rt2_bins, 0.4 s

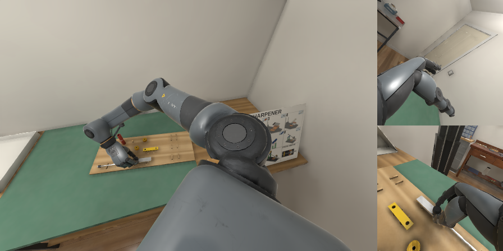R 490 -166 888, -11 -33 -94, -87 49 -7, 11, tips 17 26 124, 25 64 126, 6 43 74, -13 40 67. L 486 277 1347, 74 -67 -2, -66 -74 11, 96, tips 17 13 122, 29 -106 123, 6 -107 125, -18 -107 121. Base. Head -57 48. Camera 94 -66 1477, 37 -56 -74, -83 -55 0

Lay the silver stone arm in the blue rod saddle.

0 128 128 128 128 128 128 255 129 136 126 128 120 125 128 128 126 128 128 126 128 128 128 128 128 128 0 128 128 128 128 128 128 128 128 128 128 128 128 128 128 128 128 128
